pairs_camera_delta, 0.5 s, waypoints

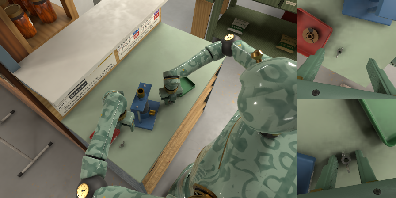R 117 14 1077, 5 53 85, 96 -25 10, 33. L -112 122 874, 5 52 85, 96 21 -18, 76. Base. Camera 942, -5 -52 -85

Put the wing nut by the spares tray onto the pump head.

R: position x=+0 y=+0 z=+0 rotation rx=+0.0 ry=+0.1 rz=+0.1 | L: position x=-21 y=+72 z=+37 rotation rx=-0.1 ry=-0.1 rz=+0.1 | base forward=+0 left=+0 turn_left=+0.0
